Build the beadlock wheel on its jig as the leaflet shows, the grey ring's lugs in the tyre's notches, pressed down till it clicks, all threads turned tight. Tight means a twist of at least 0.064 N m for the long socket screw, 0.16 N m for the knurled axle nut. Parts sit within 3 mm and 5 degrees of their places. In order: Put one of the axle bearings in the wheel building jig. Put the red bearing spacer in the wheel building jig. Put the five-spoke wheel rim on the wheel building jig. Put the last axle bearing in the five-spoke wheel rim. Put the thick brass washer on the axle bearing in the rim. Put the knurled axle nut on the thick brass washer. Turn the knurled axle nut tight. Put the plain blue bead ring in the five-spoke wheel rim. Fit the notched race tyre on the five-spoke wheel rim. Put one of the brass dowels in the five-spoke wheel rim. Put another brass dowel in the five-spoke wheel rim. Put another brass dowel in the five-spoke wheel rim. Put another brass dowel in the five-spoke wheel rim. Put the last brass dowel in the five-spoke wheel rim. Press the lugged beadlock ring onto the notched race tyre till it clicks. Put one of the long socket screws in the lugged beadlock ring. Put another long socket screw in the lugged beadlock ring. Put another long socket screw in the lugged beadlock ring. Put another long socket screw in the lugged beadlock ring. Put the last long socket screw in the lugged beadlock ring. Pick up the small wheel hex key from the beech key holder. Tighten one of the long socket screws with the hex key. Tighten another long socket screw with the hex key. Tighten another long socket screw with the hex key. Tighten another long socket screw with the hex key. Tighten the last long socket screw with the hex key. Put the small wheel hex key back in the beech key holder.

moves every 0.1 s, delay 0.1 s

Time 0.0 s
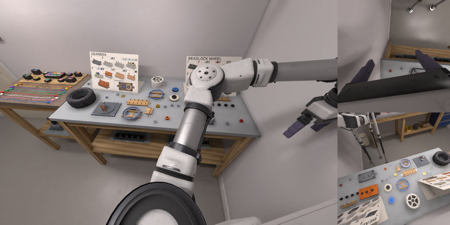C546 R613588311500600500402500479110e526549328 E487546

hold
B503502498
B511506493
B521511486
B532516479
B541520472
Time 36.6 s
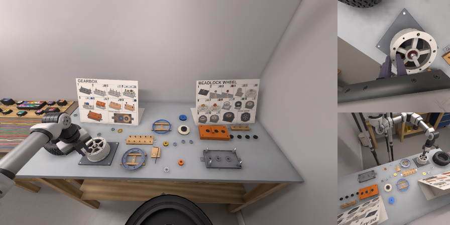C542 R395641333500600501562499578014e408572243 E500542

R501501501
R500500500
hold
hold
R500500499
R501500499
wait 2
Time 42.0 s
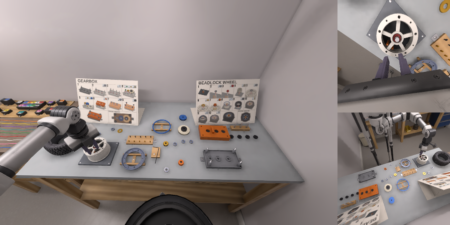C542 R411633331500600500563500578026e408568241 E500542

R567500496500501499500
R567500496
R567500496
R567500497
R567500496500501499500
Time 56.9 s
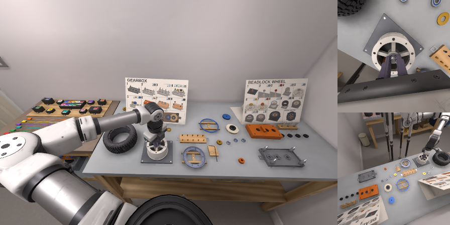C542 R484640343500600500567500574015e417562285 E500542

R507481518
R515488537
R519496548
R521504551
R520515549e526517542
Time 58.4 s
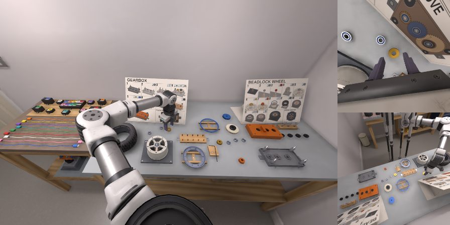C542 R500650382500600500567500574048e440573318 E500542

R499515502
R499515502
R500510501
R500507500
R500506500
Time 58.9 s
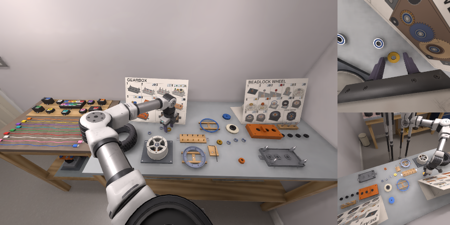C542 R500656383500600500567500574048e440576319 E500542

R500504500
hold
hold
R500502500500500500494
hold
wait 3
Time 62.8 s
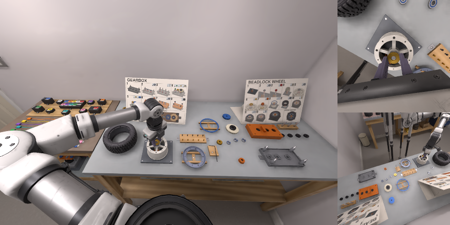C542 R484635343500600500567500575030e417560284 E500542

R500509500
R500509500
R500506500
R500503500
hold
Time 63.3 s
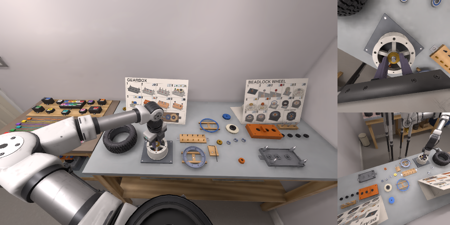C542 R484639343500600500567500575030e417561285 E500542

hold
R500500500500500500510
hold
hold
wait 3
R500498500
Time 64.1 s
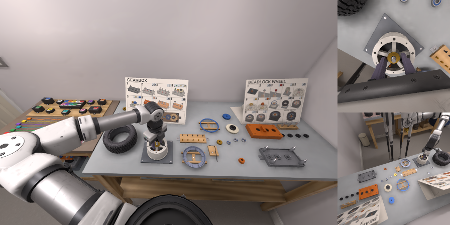C542 R484639343500600500567500575040e417562285 E500542

R500490500
R504483499
R524483497
R547488494
R561495493
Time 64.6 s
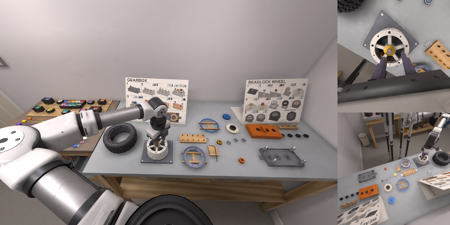C542 R491633342500600500567500575040e419558287 E500542

R565500492
R566504491500500499500e537502550
R567505491e543504550
R567506491e548504548
R567506491
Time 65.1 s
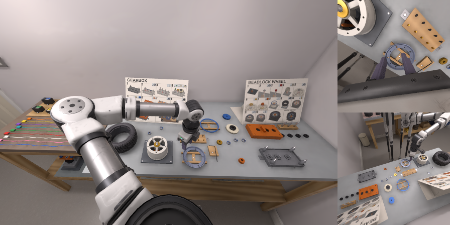C542 R526634337500600500567500575040e437557312 E500542

R567507491
R567506492
R566506492
R566506491
R566507491
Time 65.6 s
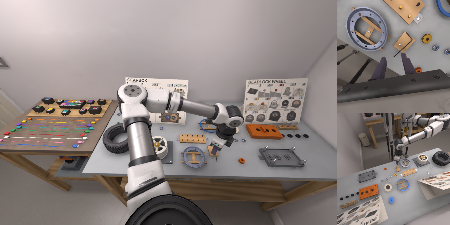C542 R561638332500600500567501575040e469559332 E500542

R566510491e564515514
R565515491
R559520492
R536519496
R512515499
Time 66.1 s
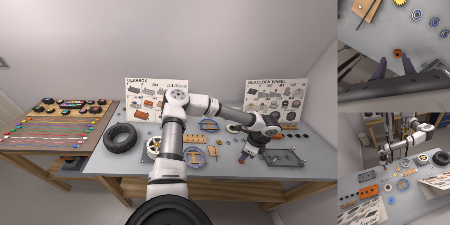C542 R594646326500600500567501574040e504567338 E500542

R500508501
hold
hold
hold
R501508501
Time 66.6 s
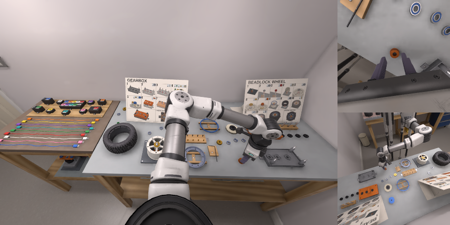C542 R595649326500600500567500575040e508569338 E500542

R502516502
R502516501
R500512500
R500510500
R500510500
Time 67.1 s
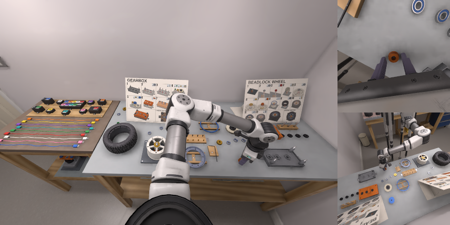C542 R596655327500600500567500575040e509572338 E500542

hold
R500502500
hold
hold
R500500500500500500495
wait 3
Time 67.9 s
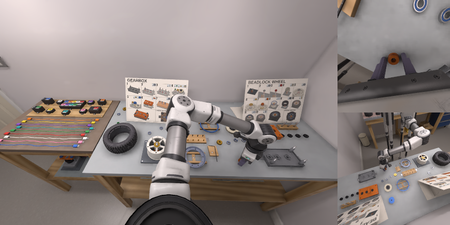C542 R596657327500600500567500575040e509574338 E500542

R500500500500500500495
hold
R500500500500500500495
hold
R500501500500500500495
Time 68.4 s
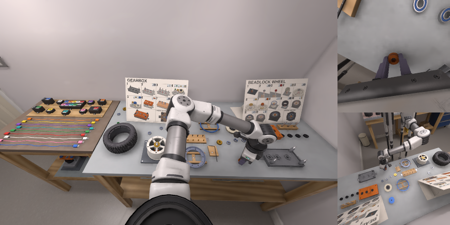C542 R596657327500600500567500575026e509574339 E500542

hold
hold
hold
R500498500500497500500
R500492500500491500500
R490480501500487500500
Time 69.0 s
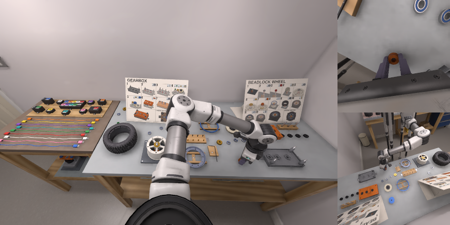C542 R596656327500600500564500577025e509573338 E500542

R473466503500486500500
R459462506500487500500
R451468506500489500500
R446478507499491500500
R442487508499493500500
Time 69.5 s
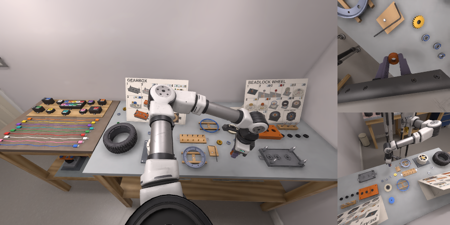C542 R578640329501600501545499589025e492563338 E500542

R439493508500492501500
R439494507500491501500e441493479
R439495508499489501500
R438495508499488500500
R438494508500486500500
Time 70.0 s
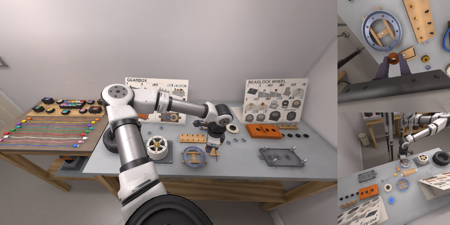C542 R545636334501600500528500596025e460557328 E500542

R439494507500485501500
R439495508500484501500
R439495508500482500500
R439495508500481500500e462498454
R439496508500480501500e467499455
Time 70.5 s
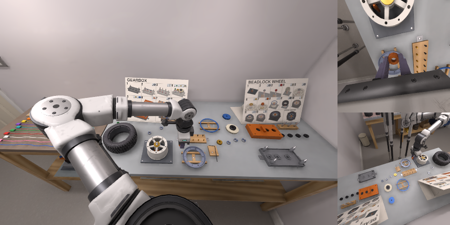C542 R512633339501600500498500600025e433553306 E500542

R439497508499480501500
R438498508499479500500
R452500505500484500500
R477502502500492501500
R496503501
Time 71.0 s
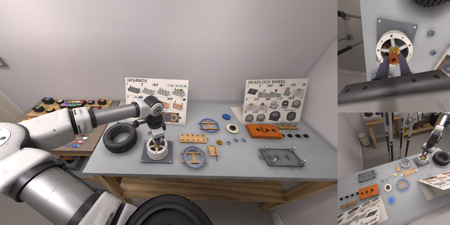C542 R484632343501600500465501594025e419553283 E500542

R501502501
hold
hold
R501503501
R501507501
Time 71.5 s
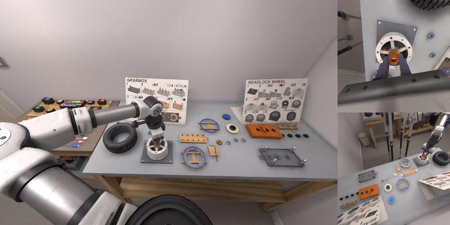C542 R483633343500600500465500594025e419552283 E500542

R501508501
R500507500
R500506500
R500505500501504500500
R500503501501525500505
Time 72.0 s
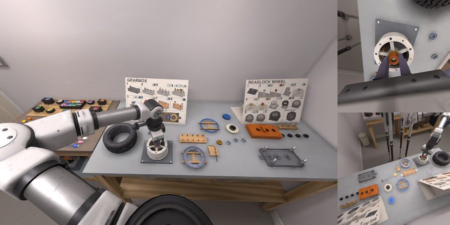C542 R484637343500600500466500594025e419554284 E500542

R500501501500547500500
R500501501500558500500
R500501501500561500500e496514500
R500501501500561500500
R500501501501561500500
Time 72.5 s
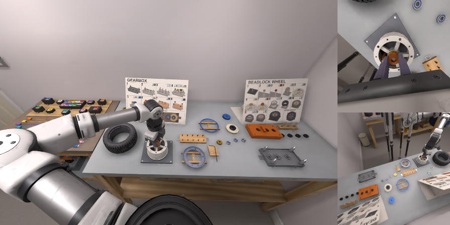C542 R484637343500600500552500585024e417558285 E500542

R500501501501561500500
R500501501500561500500
R500501501500560500500
R500501501501560500500
R500501500501561500500
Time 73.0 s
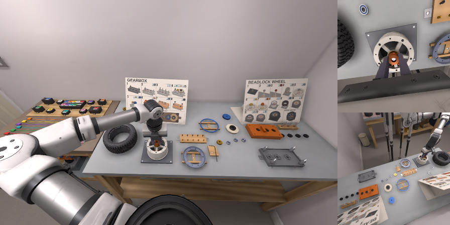C542 R484637343500600500600500491024e416563284 E500542

R500501500500561500500e498511500
R500501500500561500500
R500501500500561500500
R500501500500560500500
R500501500500560500500
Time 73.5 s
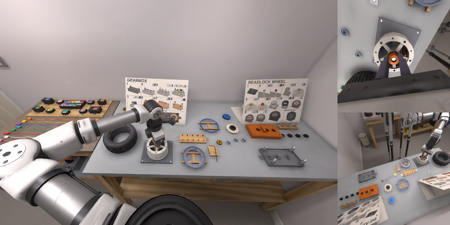C542 R484637343501600500535499406024e415567284 E500542

R500501500501560500500
R500501500501560500500
R500501500500560501500
R500501500500560501500
R500501500500561500500e499508500
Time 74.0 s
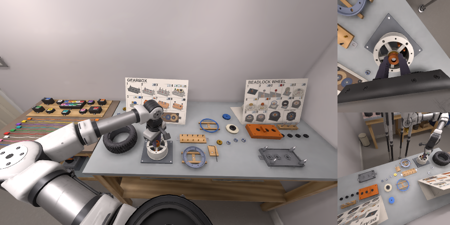C542 R484637343500600500432500427024e415569284 E500542

R500501500500561500500
R500501500500560500500
R500501500500560500500
R500501501501560500500
R500501501501556500500
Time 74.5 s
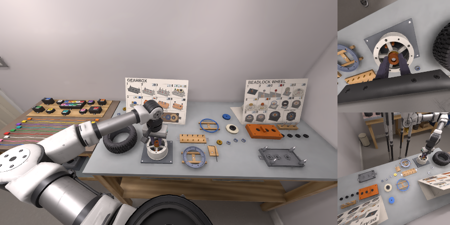C542 R484637343500600500404501529024e415572284 E500542

R500501501500535500500
R500501500500513500500
hold
hold
R500501501500500500510
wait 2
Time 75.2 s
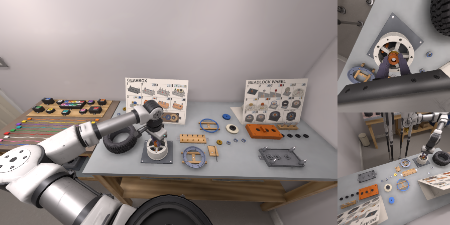C542 R484637343500600500426501567024e415573284 E500542

hold
R500501500
hold
R500500500500496500500
R500500500500476500500
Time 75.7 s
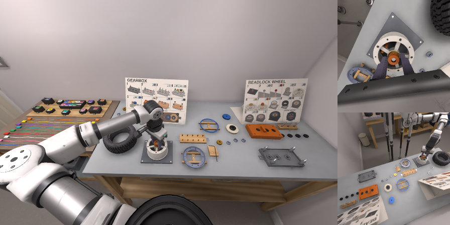C542 R484638343501600500425501567034e415573284 E500542

R500500500500455500500e500501500
R500500500500445500500
R500500500500443500500
R500500500500443500500
R500500500500443500500
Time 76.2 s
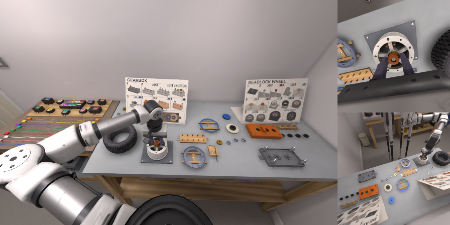C542 R484638343500600500400500497034e415572284 E500542

R500500500500443499500
R500500500500443499500
R499500500500443500500
R500500500500443500500
R500500500500443500500e500498500
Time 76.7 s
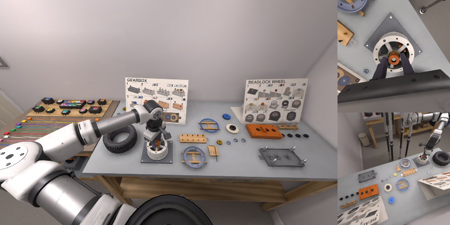C542 R484638343500600500454500411034e415569284 E500542

R500500500500443500500
R500500500500443500500
R500500500500443499500
R500500500500443499500
R500500500500443500500
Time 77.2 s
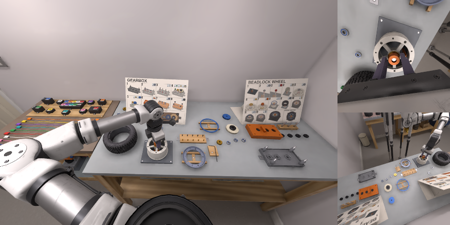C542 R484638343500600500555500416034e415567284 E500542

R500500500500443500500
R500500500500443500500
R500500500500443500500e501495500
R500500500500443500500
R500500500500443500500
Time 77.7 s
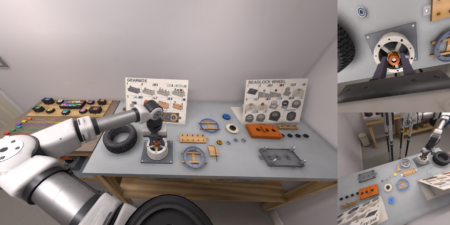C542 R483638343500600500600500506034e416563284 E500542

R500500500500443500500
R501500500500444500500
R501500500500444499500e501496500
R500500500500443500500
R499500500500446500500
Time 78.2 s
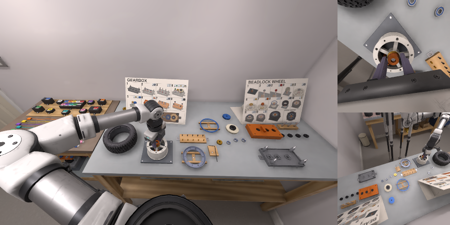C542 R484638343501600500544500590034e417560285 E500542

R500500500500466500500
hold
hold
R500499500500500500500
hold
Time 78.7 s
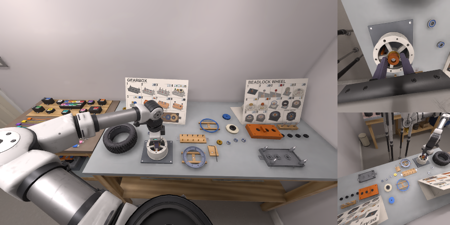C542 R484638343500600500494500600034e418557285 E500542

R500500500500500500493
hold
R500500500500500500493
R500500501500500500493
hold
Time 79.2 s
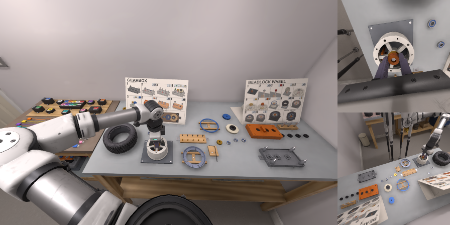C542 R484638343500600500494500600028e418557285 E500542

R500500501500500500493
R500500501501504500500
R500500501501524500500
R500500500500545500500
R500500501500555500500
